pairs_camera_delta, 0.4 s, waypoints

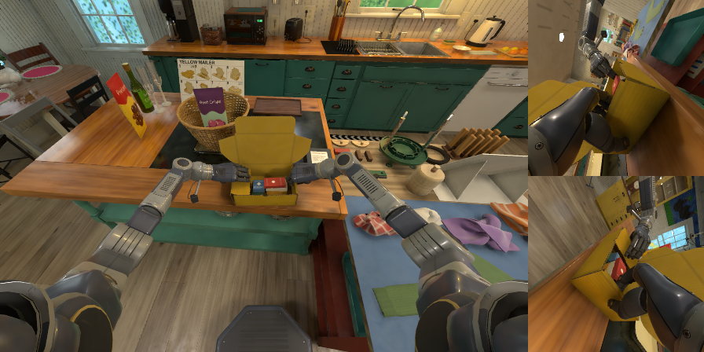R 126 28 786, -17 28 95, -99 -5 -16, 4, tips 15 35 124, 22 54 125, 9 54 125, -10 43 56, -22 42 51. L -103 18 805, 41 16 90, -91 8 40, 58, tips 15 -8 124, 20 -86 126, 4 -77 126, -12 -76 122, -27 -86 110. Base. Head 0 49. Camera 677, 0 -65 -76

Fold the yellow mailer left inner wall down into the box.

R: position x=-1 y=+0 z=+0 grip=-4 thumb thumb_x=+5 thumb_y=+31 thumb_z=-14 index index_x=-3 index_y=-16 index_z=-7 middle middle_x=-4 middle_y=-14 middle_z=-8 ring ring_x=+0 ring_y=+0 ring_z=+0 little little_x=+1 little_y=-1 little_z=+1 | L: position x=-4 y=+13 z=+11 rotation rx=-6.5 ry=-3.2 rz=+1.0 grip=-13 thumb thumb_x=+1 thumb_y=-10 thumb_z=+0 index index_x=+1 index_y=+5 index_z=+0 middle middle_x=+0 middle_y=+4 middle_z=-1 ring ring_x=+0 ring_y=+2 ring_z=+0 little little_x=-1 little_y=-4 little_z=-1 | base forward=+0 left=+0 turn_left=+0.0 | head pan=-0.1 tilt=+0.0
